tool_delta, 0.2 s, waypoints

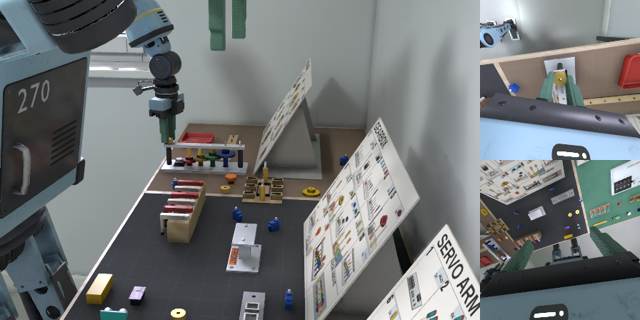R -16 122 857, 0 100 0, -24 0 -97, 110. L -204 506 1544, -1 100 0, 45 0 90, 23. Base. Camera 600, 0 35 94, 100 0 0

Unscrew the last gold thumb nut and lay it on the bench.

R500500500 L501499500500500499490
